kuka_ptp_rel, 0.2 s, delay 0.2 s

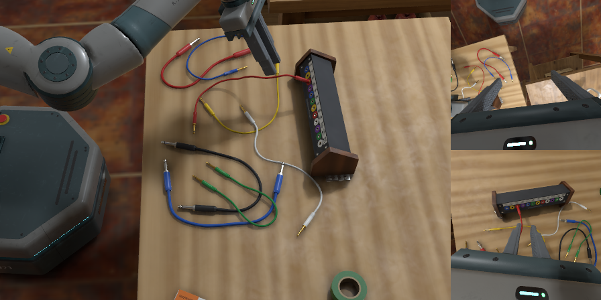R joints 77 16 -68 71 47 -93 -120, 829 -135 950, 42 -15 -90, -24 -97 5, 24. L joints 109 29 -94 78 -75 98 -130, 685 181 1127, 0 0 -100, 0 100 0, 128. Torso joints 692. Camera 791 -904 1778, -4 55 -83, 100 5 -2

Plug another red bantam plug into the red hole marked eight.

R: PTP_REL {A1 0.29, A2 -1.86, A3 -3.65, A4 0.76, A5 -0.38, A6 -7.68, A7 14.99}
R: GRIP(26.8)
L: PTP_REL {A1 0.03, A2 1.00, A3 -0.02, A4 0.03, A5 -0.19, A6 0.23, A7 -0.95}
